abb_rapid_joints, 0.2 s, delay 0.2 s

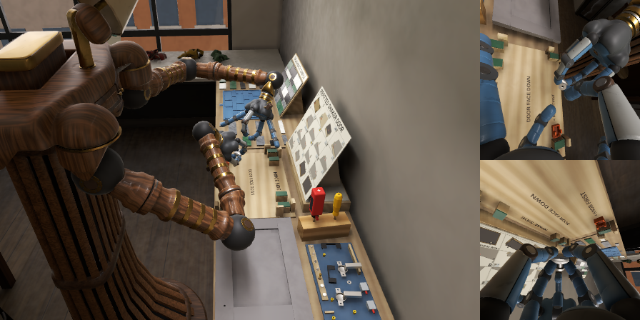R joints 2 52 -84 121 20 -88 8, 463 317 199, 45 53 -72, -21 85 49, 23, tips 0 -19 179, 20 0 179, 1 24 180, -23 0 179. L joints 74 80 -92 99 124 -101 79, 511 367 249, -46 -54 -71, -46 -54 71, 31, tips 0 25 163, 146 0 158, 0 -25 163, -146 0 158. Torso joints 401. Base. Camera 408 -1020 1097, 4 82 -57, 100 -5 -1
T_ROB_R: MoveAbsJ [1.9,51.7,-84.3,121.2,20.0,-88.3,8.4], vmax, fine, tool0;
T_ROB_R: g_MoveTo 23.0;
T_ROB_R: Set_thumb [0.0,-18.9,178.8];
T_ROB_R: Set_index [19.9,0.4,178.9];
T_ROB_R: Set_middle [0.7,23.8,179.6];
T_ROB_R: Set_ring [-22.8,-0.2,179.3];
T_ROB_L: MoveAbsJ [73.7,80.2,-91.6,98.7,123.6,-100.7,79.0], vmax, fine, tool0;
T_ROB_L: g_MoveTo 30.7;
T_ROB_L: Set_thumb [0.0,25.0,162.8];
T_ROB_L: Set_index [146.0,0.0,157.5];
T_ROB_L: Set_middle [0.0,-25.3,162.6];
T_ROB_L: Set_ring [-146.0,0.0,157.6];
Set_torso [400.6];
Set_base [0.0,0.0,0.0];

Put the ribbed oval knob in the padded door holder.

T_ROB_R: MoveAbsJ [2.0,51.8,-84.0,120.3,19.5,-87.0,8.1], vmax, fine, tool0;
T_ROB_R: g_MoveTo 8.5;
T_ROB_R: Set_thumb [0.0,-13.3,176.0];
T_ROB_R: Set_index [13.4,0.4,175.5];
T_ROB_R: Set_middle [0.4,14.1,174.7];
T_ROB_R: Set_ring [-13.0,-0.3,174.7];
T_ROB_L: g_MoveTo 30.8;
T_ROB_L: Set_index [146.5,0.0,156.8];
T_ROB_L: Set_middle [0.0,-25.5,162.8];
Set_base [0.0,-0.1,0.0];
